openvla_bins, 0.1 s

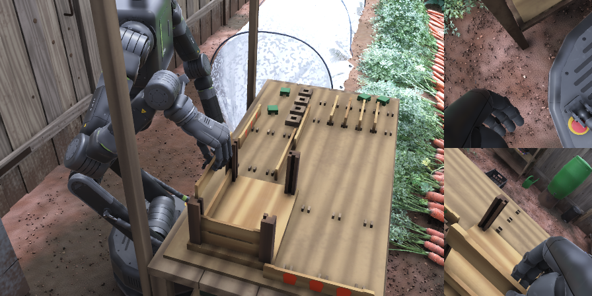R -16 30 1053, 4 81 58, 98 7 -17, 3, tips 15 36 124, 21 56 125, 4 54 125, -12 51 121, -28 53 109. L -62 107 2047, -63 57 52, -75 -60 -26, 42, tips 15 -18 125, 21 -75 125, 4 -75 125, -12 -76 122, -27 -78 109. Base. Camera 1672, -1 -82 -57

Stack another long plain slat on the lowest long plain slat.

128 128 128 128 128 128 0 128 128 128 128 128 128 128 128 128 128 128 128 128 128 128 128 128 128 128 128 128 110 128 128 128 128 128 128 128 128 128 128 128 128 128 128 128 128 128 128
